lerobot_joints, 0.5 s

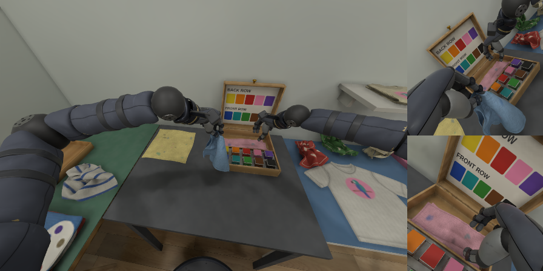R joints 101 47 -111 93 -110 42 -125, 649 -210 932, 4 16 -99, 99 9 6, 39, tips 15 20 124, 24 74 125, 6 74 125, -10 40 66, -21 39 60. L joints 89 37 -76 120 63 -68 59, 492 0 1052, 7 -22 -97, -85 50 -17, 0, tips 20 -52 120, 30 -57 126, 5 -44 120, -10 -43 56, -22 -42 51. Torso joints 652. Base. Head 5 42. Camera 134 7 1370, 74 7 -67, 9 -100 0
{"right_j1.pos": 100.6, "right_j2.pos": 47.5, "right_j3.pos": -111.5, "right_j4.pos": 92.6, "right_j5.pos": -110.2, "right_j6.pos": 41.7, "right_j7.pos": -124.6, "right_grip.pos": 41, "right_thumb_x.pos": 14.7, "right_thumb_y.pos": 19.9, "right_thumb_z.pos": 124.2, "right_index_x.pos": 23.9, "right_index_y.pos": 73.9, "right_index_z.pos": 125.4, "right_middle_x.pos": 6.3, "right_middle_y.pos": 74.1, "right_middle_z.pos": 125.5, "right_ring_x.pos": -9.9, "right_ring_y.pos": 40.2, "right_ring_z.pos": 65.9, "right_little_x.pos": -21.2, "right_little_y.pos": 39.0, "right_little_z.pos": 59.6, "left_j1.pos": 89.5, "left_j2.pos": 36.7, "left_j3.pos": -76.0, "left_j4.pos": 120.1, "left_j5.pos": 62.8, "left_j6.pos": -67.5, "left_j7.pos": 59.5, "left_grip.pos": 0, "left_thumb_x.pos": 19.7, "left_thumb_y.pos": -51.8, "left_thumb_z.pos": 120.3, "left_index_x.pos": 30.4, "left_index_y.pos": -57.3, "left_index_z.pos": 126.4, "left_middle_x.pos": 4.9, "left_middle_y.pos": -43.7, "left_middle_z.pos": 120.1, "left_ring_x.pos": -10.0, "left_ring_y.pos": -42.8, "left_ring_z.pos": 56.0, "left_little_x.pos": -21.8, "left_little_y.pos": -41.6, "left_little_z.pos": 51.2, "t1.pos": 651.6, "forward.pos": 0.0, "left.pos": 0.0, "turn_left.pos": 0.0, "pan.pos": 5.0, "tilt.pos": 41.9}

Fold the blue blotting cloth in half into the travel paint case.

{"right_j1.pos": 102.1, "right_j2.pos": 54.0, "right_j3.pos": -111.2, "right_j4.pos": 104.3, "right_j5.pos": -118.3, "right_j6.pos": 44.8, "right_j7.pos": -115.0, "right_grip.pos": 41, "right_thumb_x.pos": 14.8, "right_thumb_y.pos": 20.1, "right_thumb_z.pos": 124.2, "right_index_x.pos": 23.9, "right_index_y.pos": 73.7, "right_index_z.pos": 125.4, "right_middle_x.pos": 6.3, "right_middle_y.pos": 73.4, "right_middle_z.pos": 125.4, "right_ring_x.pos": -9.9, "right_ring_y.pos": 40.2, "right_ring_z.pos": 66.1, "right_little_x.pos": -21.0, "right_little_y.pos": 38.9, "right_little_z.pos": 59.6, "left_j1.pos": 90.8, "left_j2.pos": 39.4, "left_j3.pos": -75.9, "left_j4.pos": 127.4, "left_j5.pos": 65.1, "left_j6.pos": -67.1, "left_j7.pos": 60.2, "left_grip.pos": 0, "left_thumb_x.pos": 19.8, "left_thumb_y.pos": -73.4, "left_thumb_z.pos": 107.3, "left_index_x.pos": 19.9, "left_index_y.pos": -36.9, "left_index_z.pos": 117.4, "left_middle_x.pos": 4.6, "left_middle_y.pos": -39.4, "left_middle_z.pos": 116.6, "left_ring_x.pos": -10.2, "left_ring_y.pos": -43.1, "left_ring_z.pos": 55.8, "left_little_x.pos": -21.2, "left_little_y.pos": -40.9, "left_little_z.pos": 51.4, "t1.pos": 649.8, "forward.pos": 0.1, "left.pos": 0.0, "turn_left.pos": 0.0, "pan.pos": 5.1, "tilt.pos": 41.9}
